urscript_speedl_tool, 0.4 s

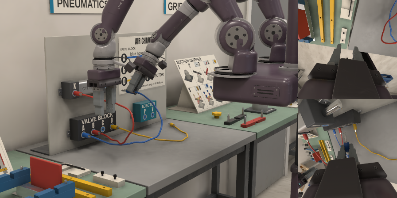R -64 278 1703, -49 84 -23, 53 49 69, 14. L -130 273 1306, 1 100 0, 60 0 80, 39. Base. Camera 488, 0 18 98, 100 0 0

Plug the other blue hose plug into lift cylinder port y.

speedl(in_tool([0.006, -0.036, 0.007, 0.00, 0.00, 0.00]), a=5) # right
rq_move(255) # right
speedl(in_tool([0.000, 0.000, 0.000, 0.00, 0.00, 0.00]), a=5) # left
rq_move(148) # left
set_base([0.000, 0.000, 0.000])
